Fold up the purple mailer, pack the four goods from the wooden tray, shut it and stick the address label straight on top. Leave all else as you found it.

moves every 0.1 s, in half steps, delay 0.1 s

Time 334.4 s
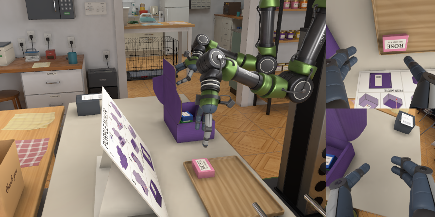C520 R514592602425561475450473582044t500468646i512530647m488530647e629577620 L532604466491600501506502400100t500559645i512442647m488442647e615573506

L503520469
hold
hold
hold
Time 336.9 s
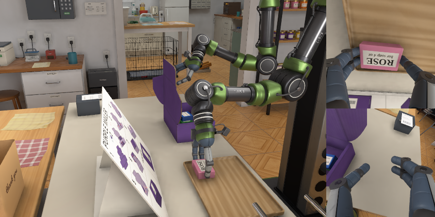C520 R514592602425561475450473582044t500468646i512530647m488530647e629577620 L531624456500600500518500402075t500546645i512454647m488454647e610570502

L503440500
L503416500
L503420500
L501446501
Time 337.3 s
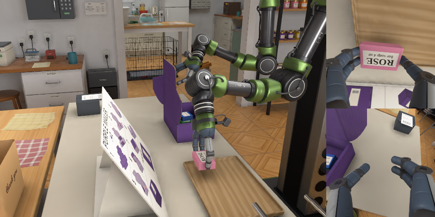C520 R514592602425561475450473582044t500468646i512530647m488530647e629577620 L531614456500600500518500402075t500546645i512454647m488454647e609570502

L501474501
hold
hold
hold
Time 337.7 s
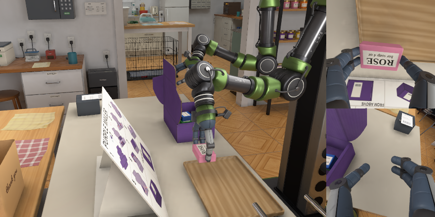C520 R514592602425561475450473582044t500468646i512530647m488530647e629577620 L531610456500600500518500402075t500546645i512454647m488454647e608570501

L503464537499526510500
L505434574498550518500
L521426606498570521500
L539438622498578516500
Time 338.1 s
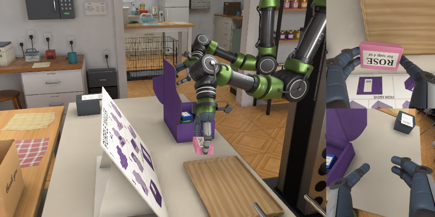C520 R514592602425561475450473582044t500468646i512530647m488530647e629577620 L531604463494600500502500400075t500546645i512454647m488454647e612571504

L554462629499582510500
L559482633497586503500
L544496636496588499500
L522502639494590494500
